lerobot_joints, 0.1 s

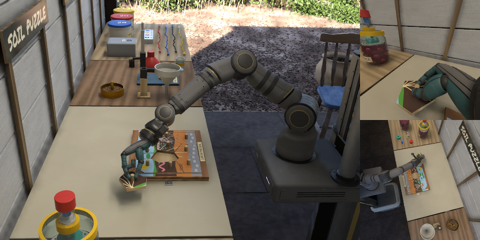R joints 26 52 48 85 11 14 -3, 623 196 927, -4 67 -74, 100 5 0, 1, tips 13 29 104, 13 49 105, 6 37 54. Torso joints 521. Base. Camera 556 1181 1630, -6 -88 -46, -100 5 3
{"j1.pos": 25.8, "j2.pos": 52.0, "j3.pos": 47.5, "j4.pos": 85.4, "j5.pos": 10.9, "j6.pos": 13.7, "j7.pos": -3.4, "grip.pos": 1, "thumb_x.pos": 12.5, "thumb_y.pos": 29.3, "thumb_z.pos": 104.4, "index_x.pos": 13.3, "index_y.pos": 49.1, "index_z.pos": 104.9, "middle_x.pos": 5.6, "middle_y.pos": 36.8, "middle_z.pos": 54.1, "t1.pos": 521.3, "forward.pos": 0.0, "left.pos": 0.0, "turn_left.pos": 0.0}

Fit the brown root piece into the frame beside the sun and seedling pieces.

{"j1.pos": 20.7, "j2.pos": 34.6, "j3.pos": 36.3, "j4.pos": 103.6, "j5.pos": 21.8, "j6.pos": -4.1, "j7.pos": 10.6, "grip.pos": 0, "thumb_x.pos": 12.8, "thumb_y.pos": 37.8, "thumb_z.pos": 101.6, "index_x.pos": 14.1, "index_y.pos": 42.0, "index_z.pos": 103.0, "middle_x.pos": 5.6, "middle_y.pos": 37.8, "middle_z.pos": 53.1, "t1.pos": 521.3, "forward.pos": 0.1, "left.pos": -0.1, "turn_left.pos": 0.0}
